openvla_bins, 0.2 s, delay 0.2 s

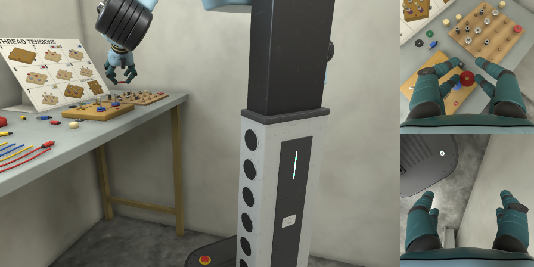R 362 190 1155, -7 86 50, 1 -50 87, 112, tips 19 -66 131, 19 66 131, -19 66 131, -19 -66 131. L -295 -209 1007, -24 54 81, 92 -14 36, 26, tips 19 21 131, 19 -21 131, -19 -22 131, -19 22 131. Base. Camera 1076, -1 -95 -31

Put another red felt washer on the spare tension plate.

128 128 128 128 128 128 255 128 128 128 128 128 128 128 128 128 128 128 128 116 143 106 127 118 124 60 128 128 128 128 128 128 128 128 128 128 128 128 128 128 128
